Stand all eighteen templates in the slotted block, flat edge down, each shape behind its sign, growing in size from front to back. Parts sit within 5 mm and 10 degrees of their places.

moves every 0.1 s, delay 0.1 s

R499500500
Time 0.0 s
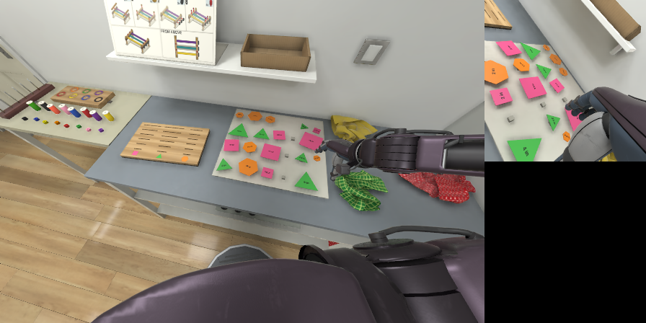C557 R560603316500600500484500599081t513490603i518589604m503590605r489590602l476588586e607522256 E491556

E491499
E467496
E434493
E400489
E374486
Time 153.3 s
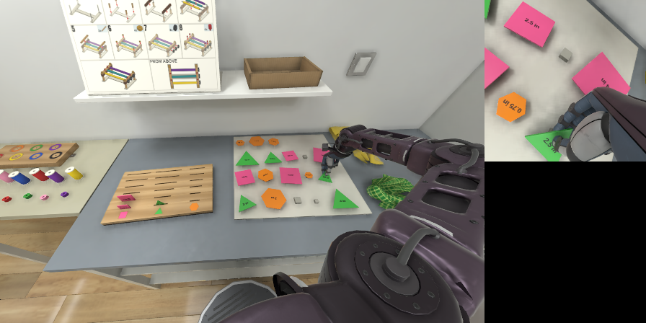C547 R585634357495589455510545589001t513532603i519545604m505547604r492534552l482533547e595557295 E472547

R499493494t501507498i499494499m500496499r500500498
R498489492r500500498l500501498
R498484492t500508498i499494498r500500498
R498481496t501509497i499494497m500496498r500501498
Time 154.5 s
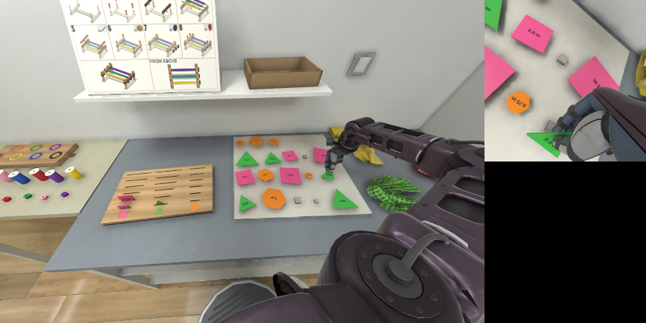C547 R584625354495589455510546588000t512532603i520542605m505545604r491536547l482535543e598555290 E472547

R469497496t501504499i499497499
R458497495502498498500t501504499m500499500r500500501
R448498494502498498500t501504499i500498499l500500501
R443499493502498498500t500503499r500500502
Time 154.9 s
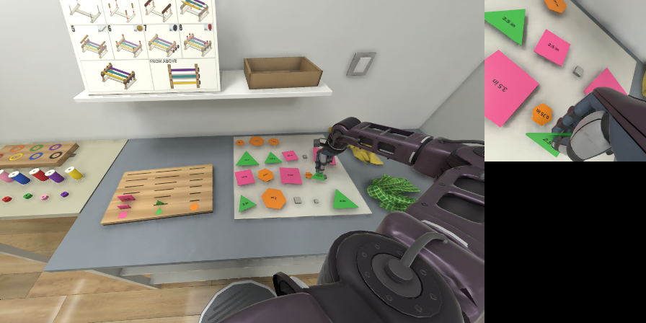C547 R572625352498590456509544590000t513531604i520542605m505545605r492536547l482535543e598555291 E472547

R440499493502498498500i500499499r500499502l501499502
R440499493502498497500
R440499493501498497500t501504499i499498500
R441499493501498498500r500500501
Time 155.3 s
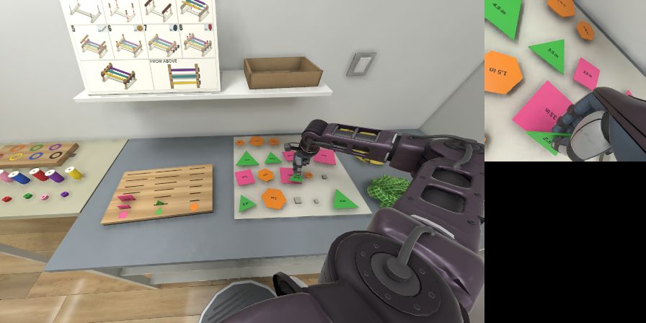C547 R549624350503591459509541591000t513531604i520542605m505545605r492535549l482534545e593557298 E472547

R440500492502498498500l500500501
R441500492502497498500e468504531
R440500492502497498500i500497499m500498499e463495533
R440499493502498498500e456489534
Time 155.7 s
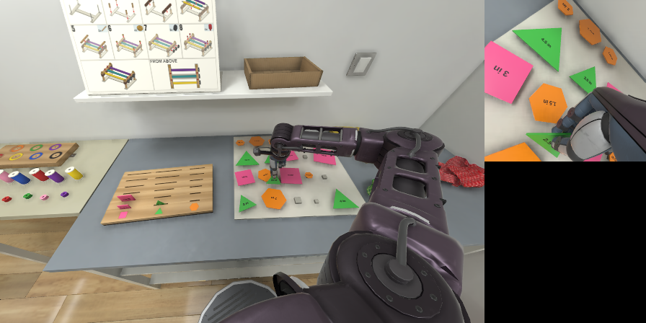C547 R525625347507592461507538592000t513531604i520542606m505545605r492535550l482534546e582561310 E472547

R441499493502498498500e450485533
R441499492502498497500e446482530
R441499492503498497500
R440499492503497498500
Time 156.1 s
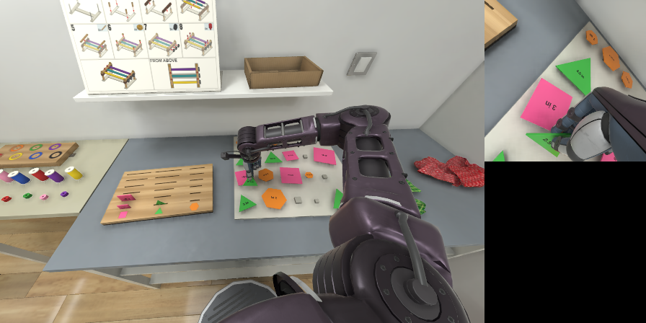C547 R502624344511593464505535593000t513531604i521542606m505545605r492535550l482534546e563555323 E472547

R441500492502497498500
R441499492502498498500
R442499492502498498500
R441499492503498498500
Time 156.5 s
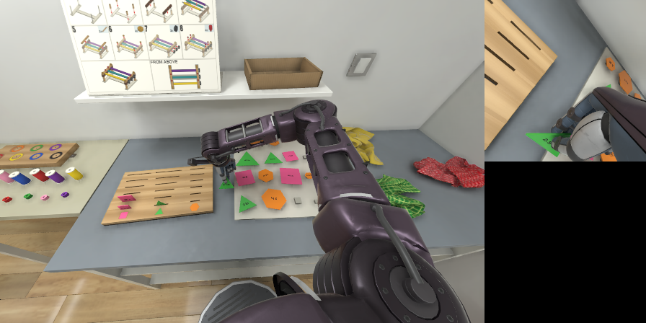C547 R479625341516593467504532595000t513531604i521542606m505545605r492535550l482534546e539555329 E472547

R442499492503497498500
R441499492503497498500
R440499492503497498500
R440499491503498498500
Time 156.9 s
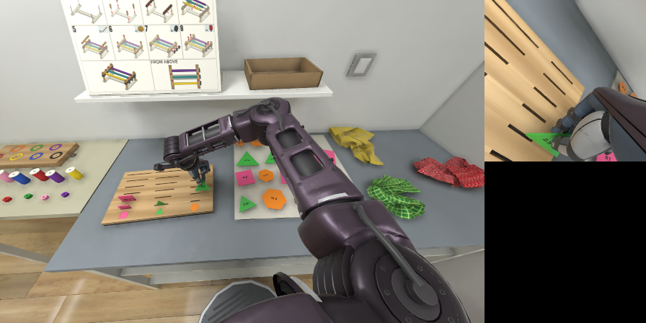C547 R456625339520594471501529596000t513531604i521542606m505545605r492535550l482534546e514553328 E472547

R442499492503498498500
R442499492503497499500
R446500493502497499500e444506464
R454502493502498499500e450510462
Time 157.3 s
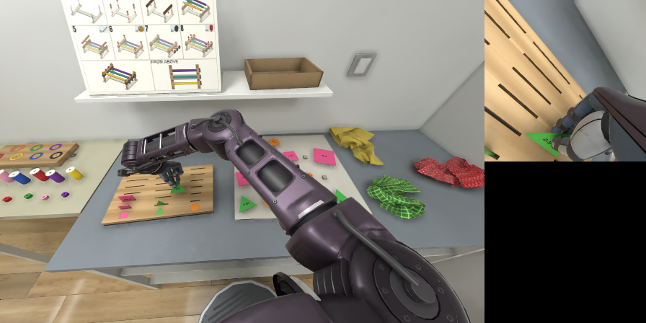C547 R433625336524594475499526597000t513531604i521542606m505545605r492535550l482534546e490555318 E472547

R467502495502499499500e464514468
R479504496
R491503498
hold
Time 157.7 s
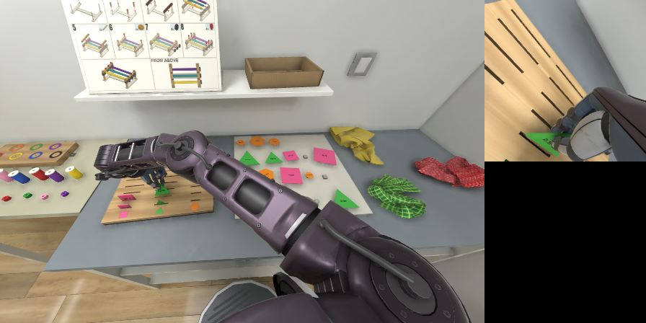C547 R421625334526594476498525597000t513531604i521542606m505545605r492535550l482534546e475559305 E472547

hold
hold
hold
R501502500499500499500
R501503499498500498500
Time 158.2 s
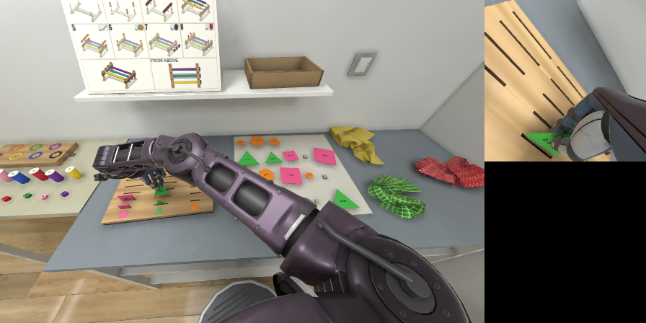C547 R420625334525594477498525597000t513531604i521542606m505545605r492535550l482534546e474560304 E472547

R500504499498500499500
R500503499
R500503499
R500502500501500500500
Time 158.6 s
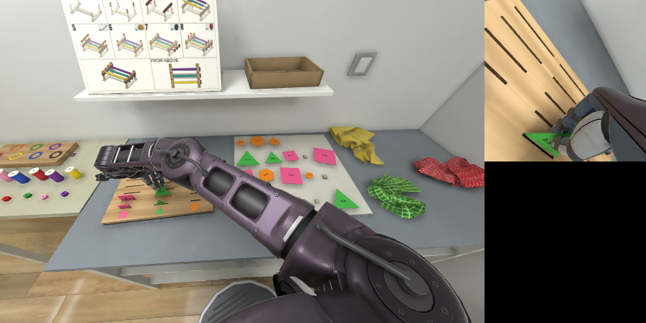C547 R420627334527593475498527596000t513531604i521542606m505545605r492535550l482534546e473562302 E472547

R499501497506500500500
R499500494512500501500
R500499492515500502500
R500499491516500503500
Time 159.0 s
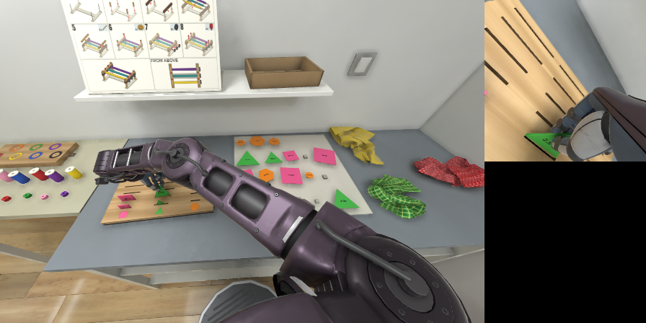C547 R420628334526595482498520598000t513531604i521542605m505545605r492535550l482534546e473561303 E472547

R501500491516500503500
R501501491516500504500
R503503492515500505500t503504499i499497499
R504504492513500507500
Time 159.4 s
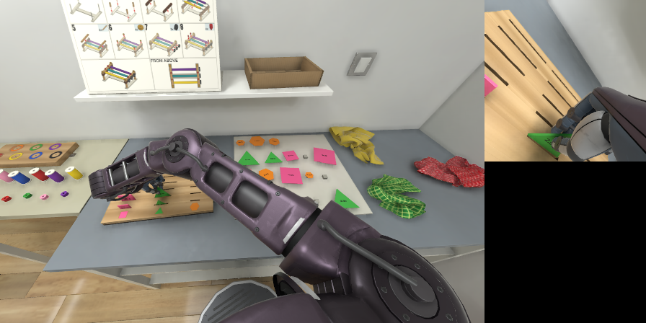C547 R420628331522598503497498600000t512531604i521542605m505545605r492535550l482534546e474557304 E472547

R504504495508500506500
R503504498503501504500
hold
R500501499500500501500
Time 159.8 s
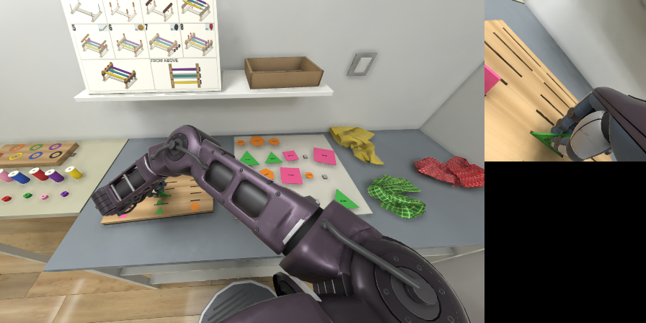C547 R421629330514598515498485599000t513530604i521542605m505544604r492535550l482534546e474556305 E472547

hold
hold
Rt501503499i499498499
Rt500501500i500499500m500499500
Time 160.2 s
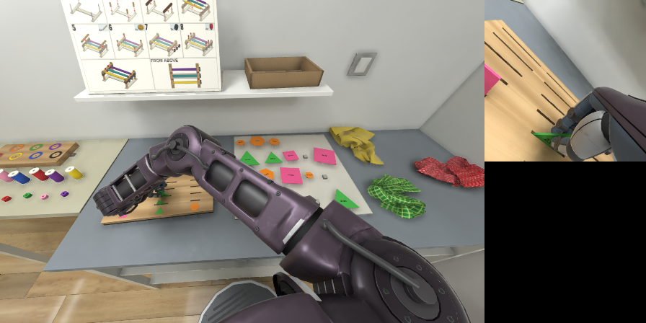C547 R421630330513598515498485599000t513530604i520542605m505544604r492535550l482534546e475556305 E472547

Rt500499500i500501500m500501500
Rt500497500i501504501m500504500
Rt501495500i501508502m500506500
Ri501505501
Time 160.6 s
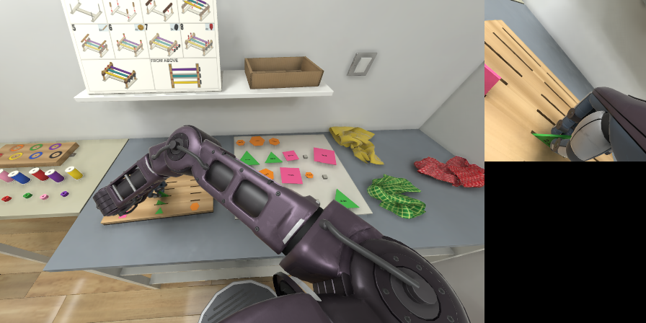C547 R421630330513598515498485599003t513528604i520541605m505546604r492535550l482534546e475556305 E472547

Rt500498500i500509500r500500501l500500501
Rt500502500i500509500m500502500r500500502l500499502
Ri500509500r500500502
Ri500504499l501499502
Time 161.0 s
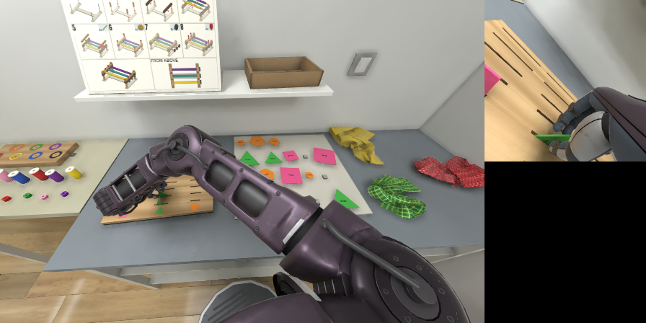C547 R421630330513598515498485599012t513526604i520550606m505551605r492535552l482534547e475556305 E472547

Rt499500500m500501501r500500502l501499502
R501499499t499500500l500500501
R501498499l500500502
R500497499r500500501
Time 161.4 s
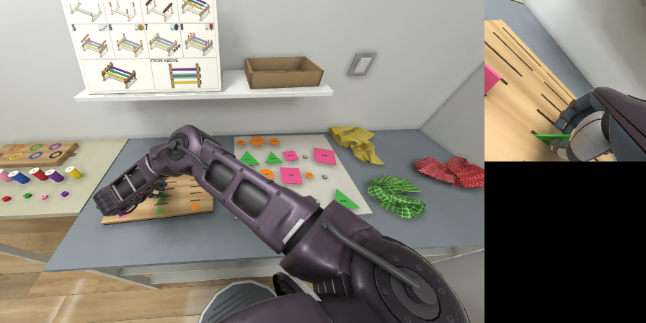C547 R421630330513598515498485599012t513527604i520552605m505552605r492535554l482533549e475556305 E472547

R500495499t500494500i500506500m500506500
R502490499t500482500i500518500m500518500r500499501
R506485499t500481500i500518500m500519500
R515483499499498501500
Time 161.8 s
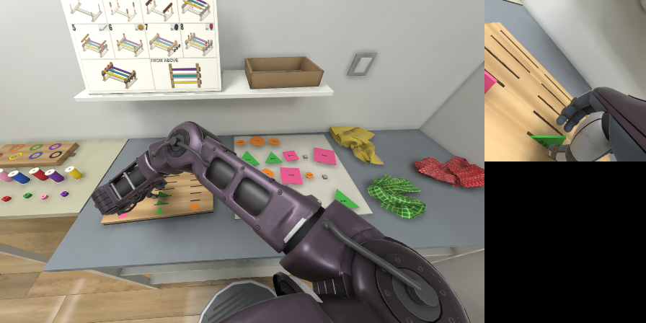C547 R422627330513598515498485599033t512517605i520563605m505563606r492534555l482533550e475554306 E472547

R526484499497496501500
R540489498495494502500i500502500
R551494497494493502500e541471526
R558499497493492502500e547472525
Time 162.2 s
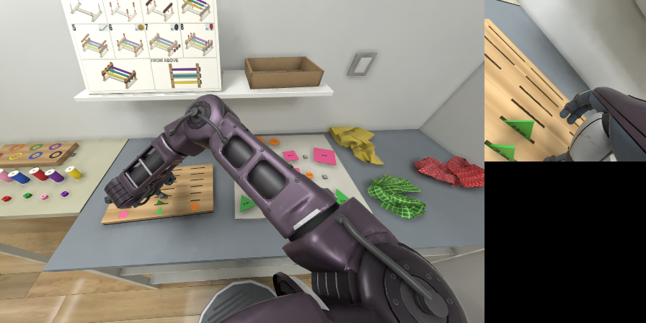C547 R433622329510599512493489599052t512507604i520571605m505572606r492534555l482533550e484546313 E472547

R561502496493492502500
R561504496493491501500
R561504496493491501500
R561504496492491501500e566498516
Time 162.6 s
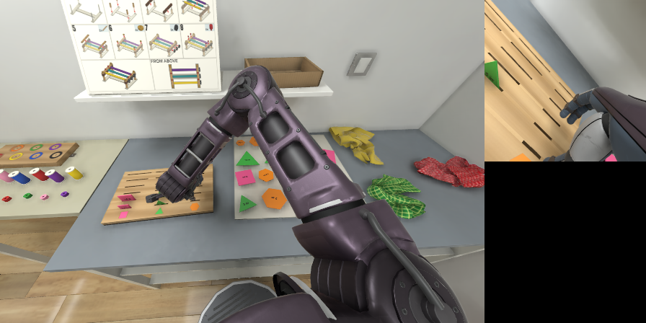C547 R457623328507600504481498598052t512507604i520571605m505572606r492534555l482533550e504537323 E472547

R561504496492491501500e572502512
R560507496492491500500e581513508
R558509496493491500500e585523500
R553512496494492500500e582530492
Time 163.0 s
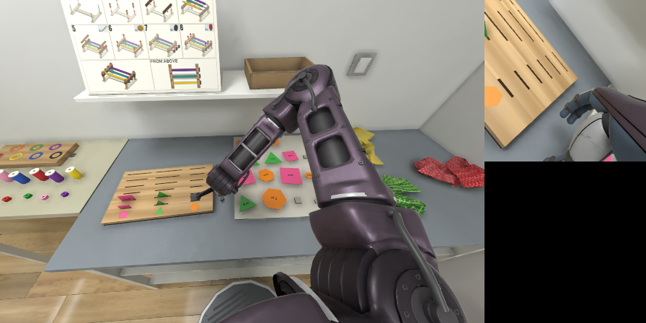C547 R481625327505600494468508595052t512507604i520571605m505572606r492534555l482533550e532538328 E472547

R546513497495493500500e571528485
R534512498496495500500e554522484
R522510498497497500500e536516487
R510506499e520511492
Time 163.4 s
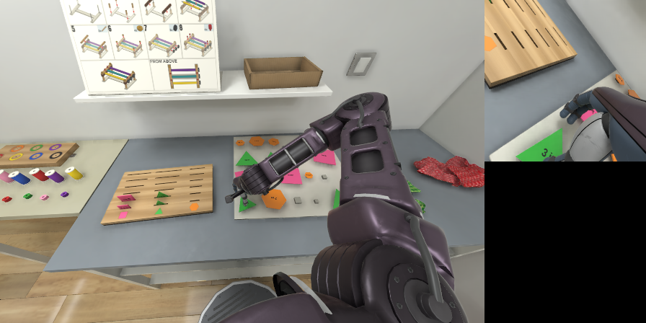C547 R497630326505599488460514591052t512507604i520571605m505572606r492534555l482533550e560549324 E472547

R503502500e508503497
R500500500e502501499
hold
hold
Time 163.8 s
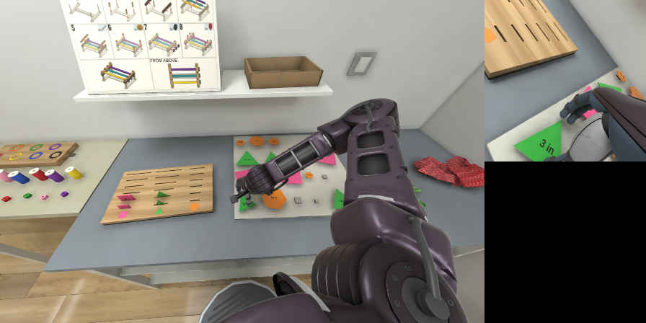C547 R500631326506599487459514590052t512507604i520571605m505572606r492534555l482533550e565551322 E472547

R499504499500499499500
R498508499499499499500e498508501
R498510499e500512501
R499508499e502510498
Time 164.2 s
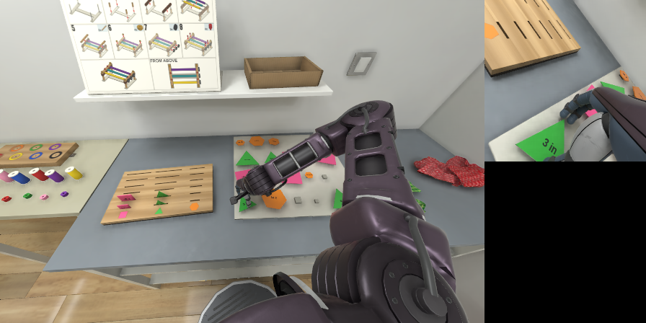C547 R499633326507599486459516590052t512507604i520571605m505572606r492534555l482533550e564552322 E472547

R499506499e502508499
R499504499e501507499
Re502504499
hold
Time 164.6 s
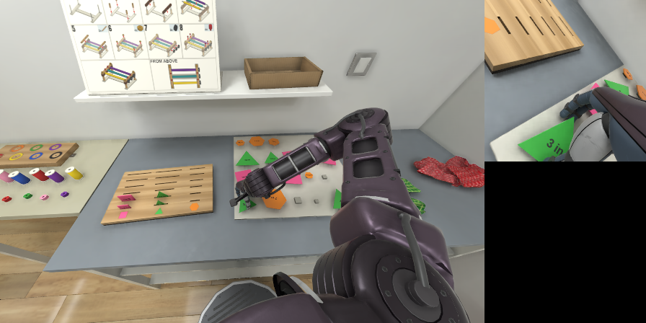C547 R499635326507599486459516590052t512507604i520571605m505572605r492534555l482533550e565556322 E472547

hold
hold
Rt500504500i500496500m500496500
R500500498499501500500t500505500i500494500m500495500e503504498
R501500497t500505500m500495500e505506497
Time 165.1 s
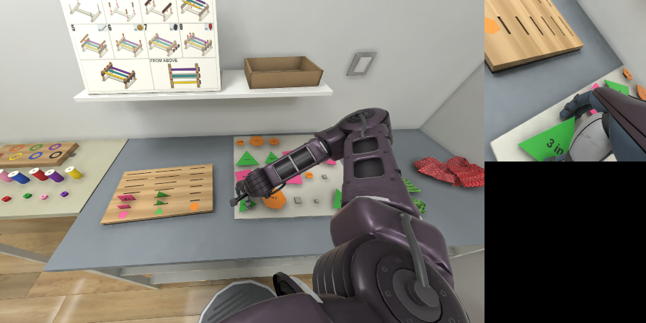C547 R499635326507599486459516590050t512508604i520570605m505570605r492534555l482533550e565556322 E472547

R501500497498500499500t500499500i500495500m500495500e505506497
R501500497498500499500t500501500i499500500m500499500
R500500497498500499500t500507499i499497500m500497499l500500499
R500500497498500499500t501511499i499496500m500497499r500500498l500500498
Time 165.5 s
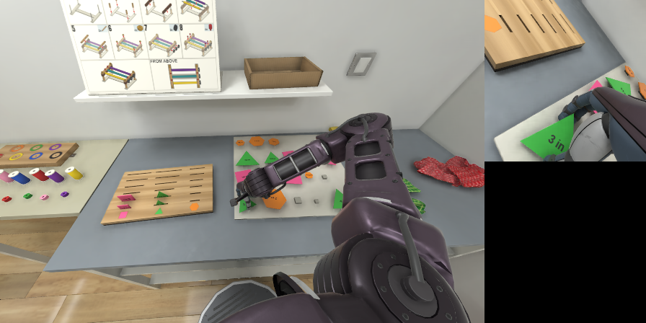C547 R500636324507598483460518590043t512510604i520565605m505566605r492534555l482533550e566558321 E472547

R500500497498500499500t501511499i500495500m500495499l501500498
Rt500506500r500500498l501500498
Rt500505500i500497500m500496500r500500498l501500498
Rt499498501i501502500m500502501r500500502l500500502
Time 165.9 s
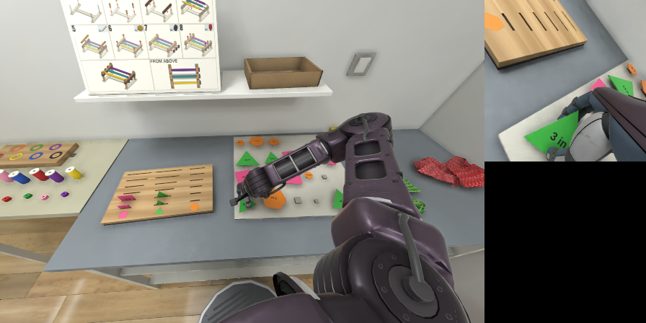C547 R500636324508598481460521589030t513518604i519560605m505561604r492534553l483533548e566558321 E472547

Rt499497500r500500502l500500502
Rt499497500
R499500500499500499500t499500500i500495500m500495500r500500501l500500501
R499499500495500497500t500501500i500495500m500495500
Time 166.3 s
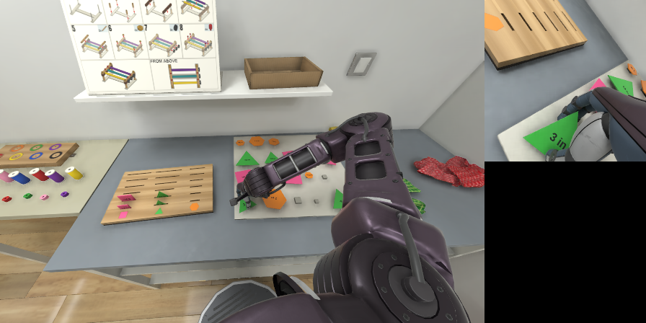C547 R500636324508598481460521589035t512515604i520562605m505563605r492534555l482533549e566558321 E472547

R498499502492500496500t500501500m500495500
R497499503488499495500i500495500m500495500
R497499504487499494500m500495500
R497499504488500494500i500495500m500495500
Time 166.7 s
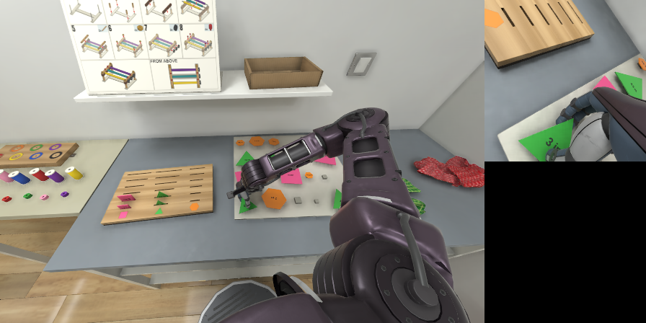C547 R500635324514594469461534585027t512516604i520556605m505556605r492534555l482533550e564556322 E472547

R497499503490500496500i500495500m500495500
R498500502i500495500m500495500
R498499502498500499500i500495500m500495500
R499497501i500495500m500495500
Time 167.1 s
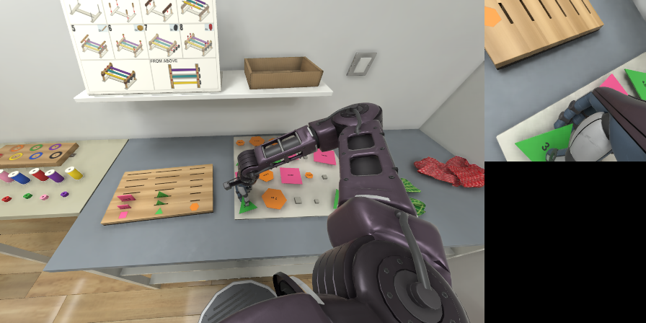C547 R499635325519589458463546581021t512516604i520550605m505550605r492534555l482533550e561554324 E472547

R499494500i500495500m500495500
R500493498i500495500m500495500
R501492496t500506499i499498499m500498499
R502491495t500504500i499499500m500499500
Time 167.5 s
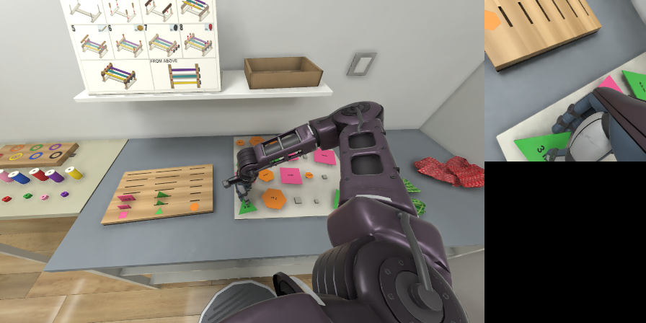C547 R499633326519589458463546581015t512516604i520544606m505544605r492534555l482533550e560553324 E472547

R502490493t500507500i500498500m500498500
R502487492t500505500
R503483492t500506500
R502478495t500506500
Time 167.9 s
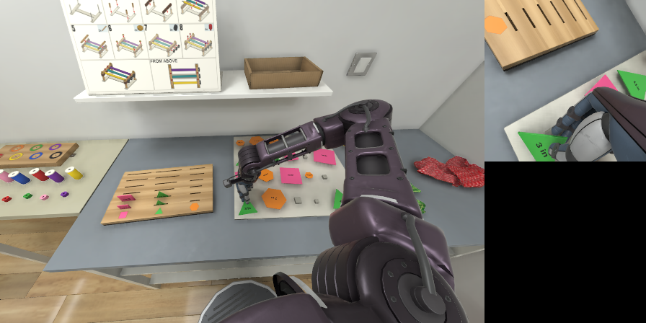C547 R500629323519589459463546581006t513523604i520542606m505542605r492534555l482533550e563552323 E472547

R500478497t500505500
R499486499t500505500
Rt500505500
Rt500505500
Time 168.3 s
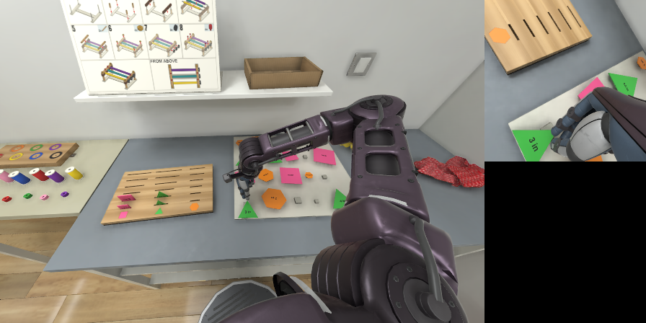C547 R501622322519589459463546581000t513530604i520542605m505542605r492534555l482533550e565549322 E472547

Rt500505500
Rt500502500i500502500m500504500
R499500499501501500500t500487500i501516500m500517500
R499500498t500475500i500528500m500523500
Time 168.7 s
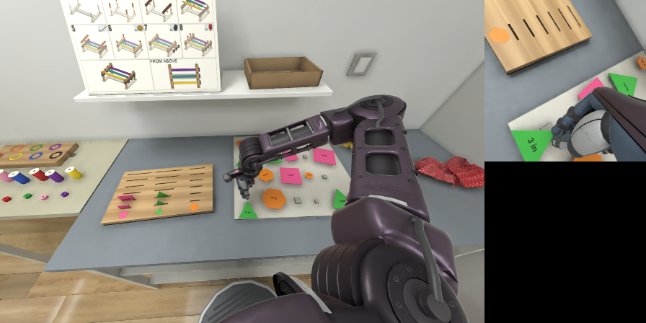C547 R501622322519589458463546581000t513533605i520543605m505544605r492534555l482533550e565549322 E472547

R500501498503502501500t500469500i500529501m500532500
R500502497504503502500i499523500
R501503496505504502500i499512499e504501498
R501504496506505502500e502500499
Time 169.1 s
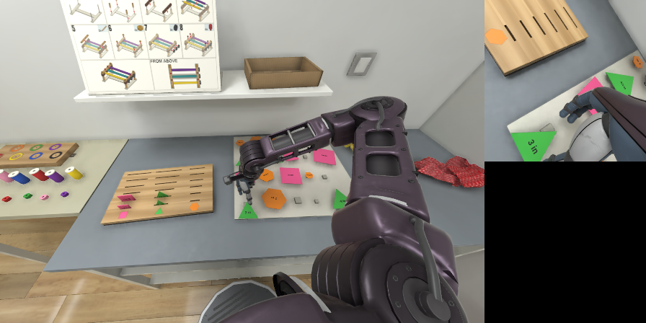C547 R501623322516591462465542584059t513503605i520575606m505576606r492534555l482533550e566549321 E472547

R501504496507506502500
R501504495508507503500i500501500
R502505495509508503500
R502506495509508503500
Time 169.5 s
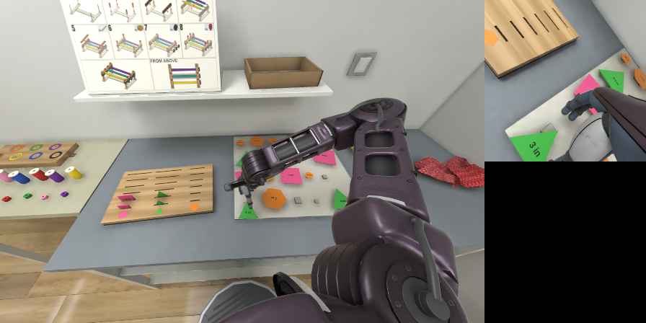C547 R501624321510595470471532590065t513501605i520578605m505578605r492534555l482533550e566550321 E472547

R501506495509508502500
R501506494510508502500
R500506494510508502500
R501506494509508502500e487504506
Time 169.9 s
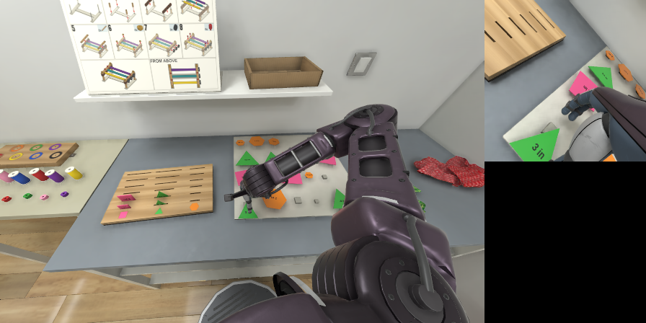C547 R502627319504598482481519596065t513501605i520578606m505578605r492534555l482533550e566553322 E472547

R499507494508507501500
R499506496508506500500e462478514
R500504498506504500500e466476511
Re481482505
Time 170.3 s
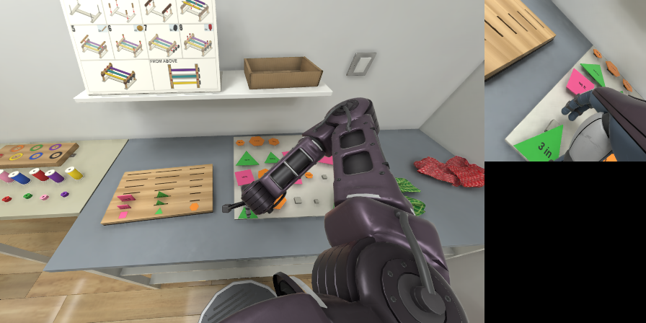C547 R502630318501600493490507599065t513501605i520578606m505578605r492534555l482533550e557552325 E472547

hold
hold
hold
hold
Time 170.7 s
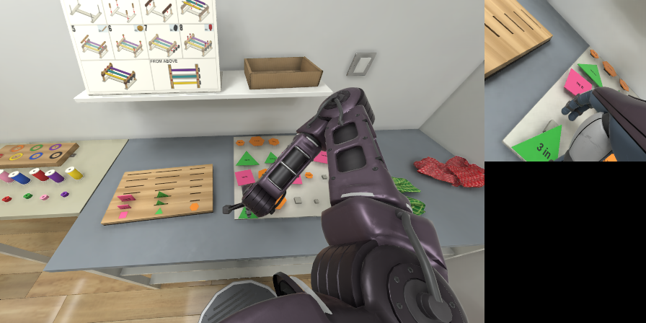C547 R502630318501600494491506599065t513501605i520578606m505578605r492534555l482533550e552548327 E472547

R500499500
R501499501 B499501500
R502500502 B499503500
R503500503 B498505500
R503499505 B497507500
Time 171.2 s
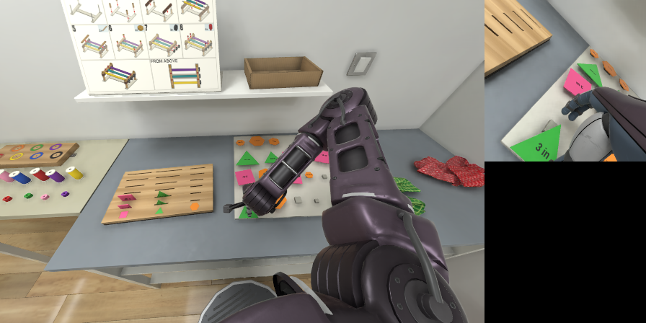C547 R503630319501600494491506599065t513501605i520578606m505578605r492534555l482533550e553548326 E472547

R505499507 B496509500
R507499509 B495511500
R508500510 B495512500
R508500511 B494513500
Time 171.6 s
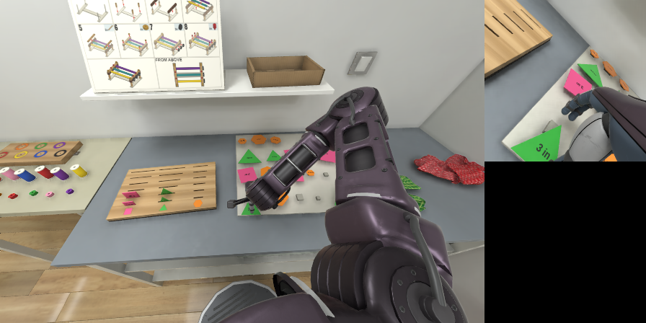C547 R505630322501600494491506599065t513501605i520578606m505578605r492534555l482533550e558547325 E472547

R509500511 B494513500
R510499512 B493514500
R510499512 B493515500
R509499513 B493516500
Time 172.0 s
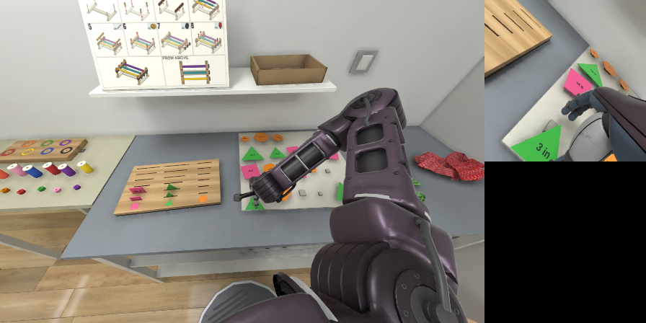C547 R509630327501600494491506599065t513501605i520578606m505578605r492534555l482533550e564546323 E472547

R509500513e517502491 B493515500
R510500513e518504490 B494515500
R510500512e518505490 B494514500
R509499512 B494513500
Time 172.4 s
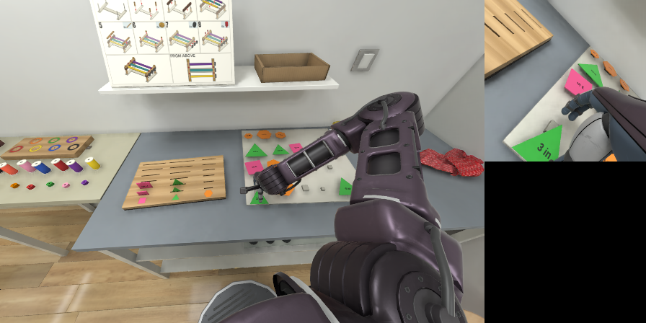C547 R513630333501600494491506599065t513501605i520578606m505578605r492534555l482533550e571546319 E472547

R507500510 B494512500
R507500509 B495511500
R506500508 B496509500
R504499507 B497507500
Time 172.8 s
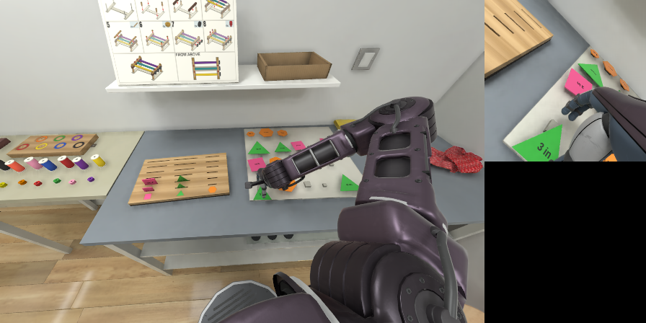C547 R516630337501600494491506599065t513501605i520578606m505578605r492534555l482533550e575547317 E472547

R504500505 B498506500
R502500503 B498504500
hold
R500499500
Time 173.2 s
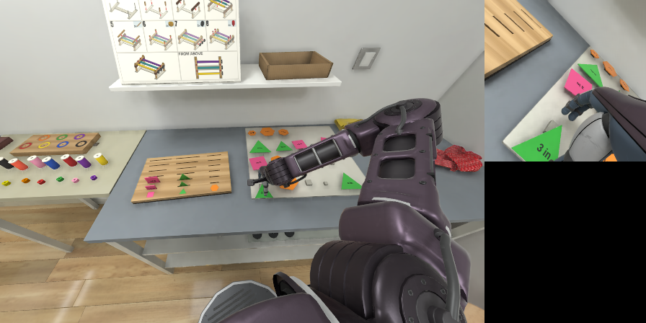C547 R518630339501600494491506599065t513501605i520578606m505578605r492534555l482533550e577547315 E472547

hold
hold
hold
R500504496504503500500e499508501
